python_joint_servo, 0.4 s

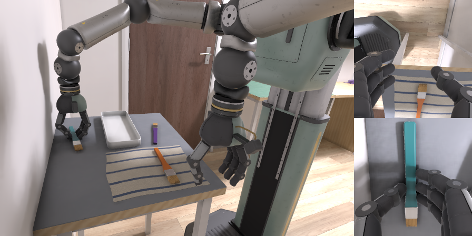R joints 95 34 -127 66 -61 18 -59, 623 -349 19, -2 0 -100, -100 -7 2, 13, tips 0 -19 145, 23 13 147, 0 11 147, -23 12 147. L joints 105 34 -114 125 -70 1 -12, 413 142 102, 0 0 -100, 98 -19 0, 56, tips 0 38 145, 23 -36 147, 0 -36 147, -23 -36 147. Torso joints 709. Base. Camera 712 416 380, -52 -77 -36, -84 53 9
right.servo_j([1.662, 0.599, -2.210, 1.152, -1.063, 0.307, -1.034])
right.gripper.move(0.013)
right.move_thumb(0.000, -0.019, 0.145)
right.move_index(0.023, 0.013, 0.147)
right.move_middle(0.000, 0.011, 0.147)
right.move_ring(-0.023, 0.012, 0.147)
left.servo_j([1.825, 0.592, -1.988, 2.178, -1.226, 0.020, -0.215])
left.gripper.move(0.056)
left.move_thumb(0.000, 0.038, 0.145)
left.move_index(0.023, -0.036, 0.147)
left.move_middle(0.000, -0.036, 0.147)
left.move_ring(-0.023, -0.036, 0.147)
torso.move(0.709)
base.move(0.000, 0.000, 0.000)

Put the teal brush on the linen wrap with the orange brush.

right.servo_j([1.670, 0.606, -2.208, 1.164, -1.073, 0.307, -1.029])
right.gripper.move(0.000)
right.move_thumb(0.000, -0.007, 0.141)
right.move_index(0.023, 0.007, 0.145)
right.move_middle(0.000, 0.007, 0.145)
right.move_ring(-0.023, 0.005, 0.145)
left.move_thumb(0.000, 0.037, 0.145)
